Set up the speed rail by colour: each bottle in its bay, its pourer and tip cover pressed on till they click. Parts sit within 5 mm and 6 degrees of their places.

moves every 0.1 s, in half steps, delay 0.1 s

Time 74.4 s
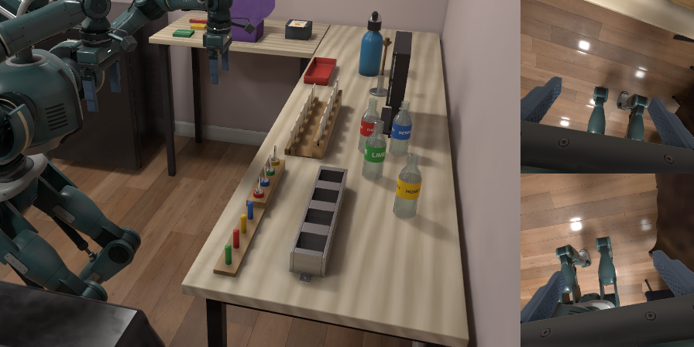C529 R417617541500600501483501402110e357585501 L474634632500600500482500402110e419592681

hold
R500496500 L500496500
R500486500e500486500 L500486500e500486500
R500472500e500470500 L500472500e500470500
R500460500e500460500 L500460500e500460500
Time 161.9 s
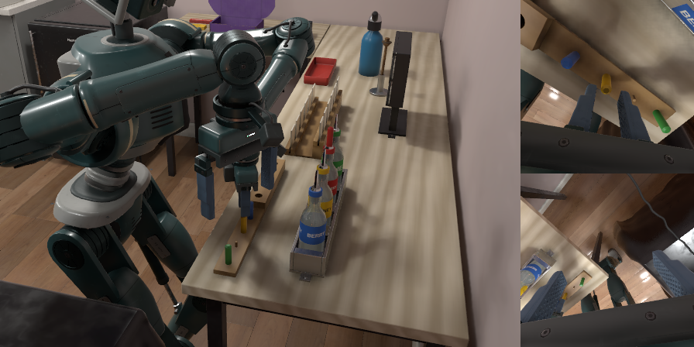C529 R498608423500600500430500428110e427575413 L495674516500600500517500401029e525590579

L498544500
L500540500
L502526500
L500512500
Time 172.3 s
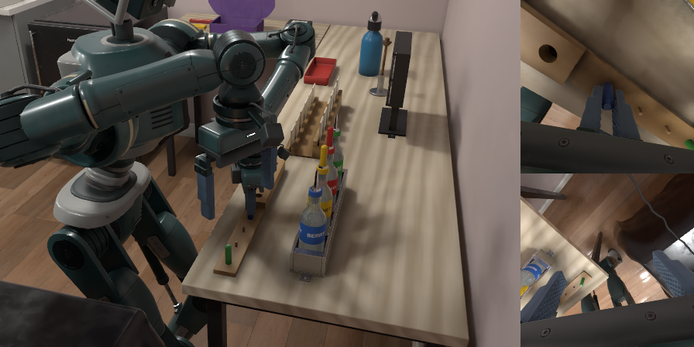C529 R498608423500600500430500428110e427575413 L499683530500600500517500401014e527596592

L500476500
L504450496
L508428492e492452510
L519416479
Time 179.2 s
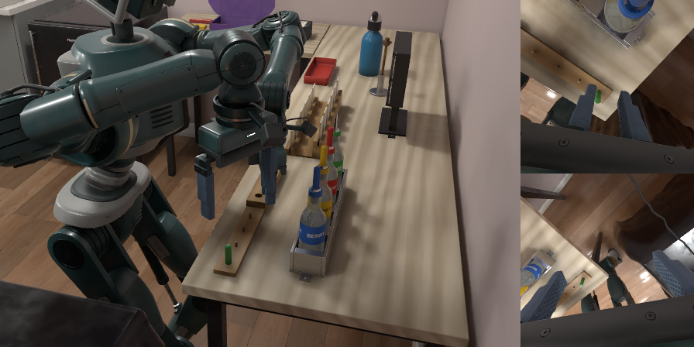C529 R498608423500600500430500428110e427575413 L507650489500600500517500401029e517582563

L434578489
L438574489
L444566491
L460548494
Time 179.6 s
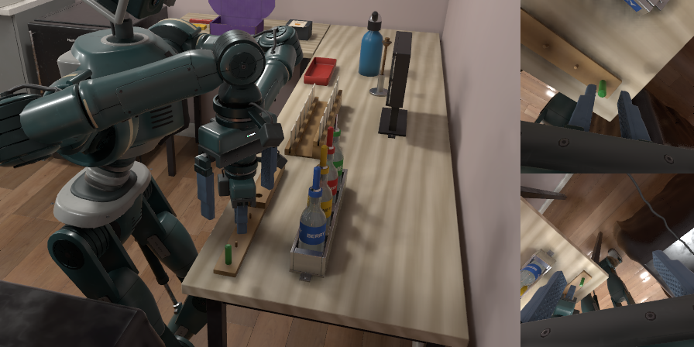C529 R498608423500600500430500428110e427575413 L493666487500600500517500401029e516589557

L476528497
L488514497
hold
L500500500
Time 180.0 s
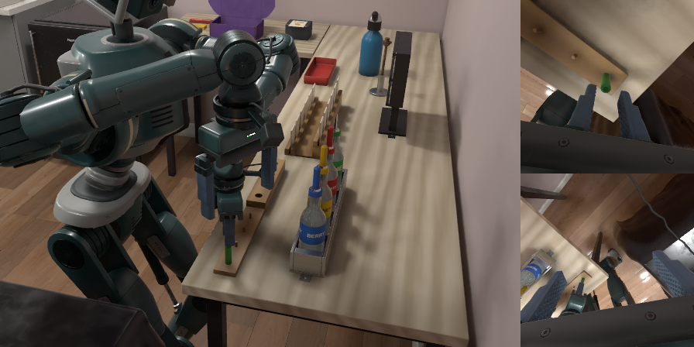C529 R498608423500600500430500428110e427575413 L488672486500600500517500401029e514592553

hold
L500500500
L498510502
L496522502
L496536502e496512492
L500546500
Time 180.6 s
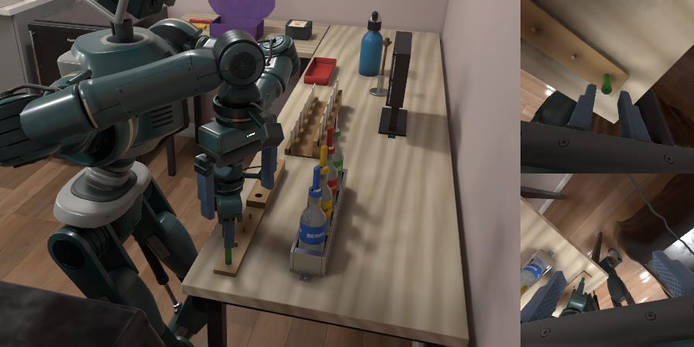C529 R498608423500600500430500428110e427575413 L488674487500600500517500401029e514593552

L500540500
L500526500
L502512500
hold
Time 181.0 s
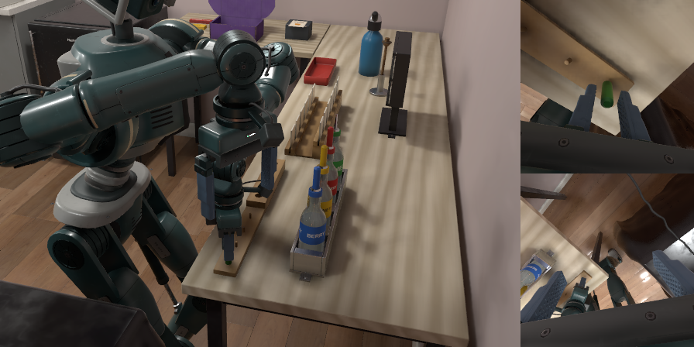C529 R498608423500600500430500428110e427575413 L488682487500600500517500401029e514597551

L500500500
L498500500500500500471
hold
hold
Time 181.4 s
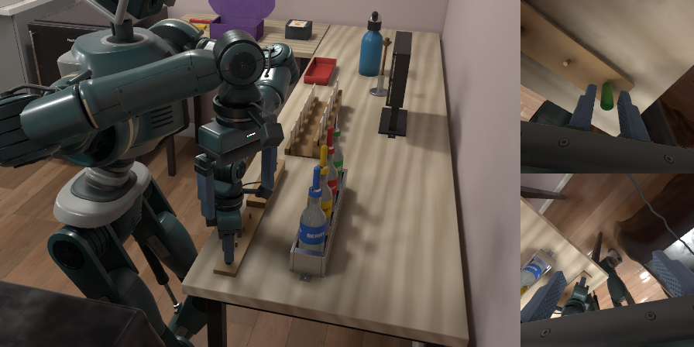C529 R498608423500600500430500428110e427575413 L488683487500600500517500401024e514597551

hold
hold
hold
L500496500
L500486500
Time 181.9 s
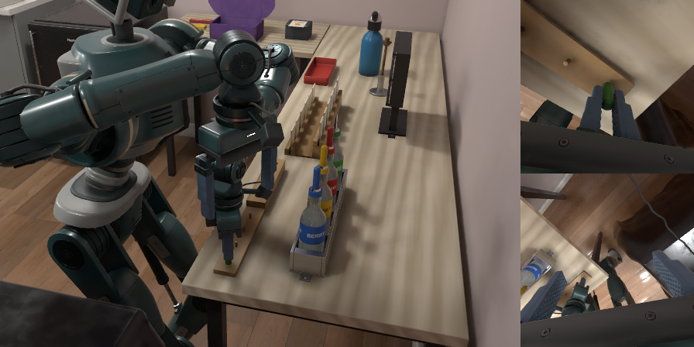C529 R498608423500600500430500428110e427575413 L488683487500600500517500401014e513597551

L502470502
L508448510
L517430521
L534430542
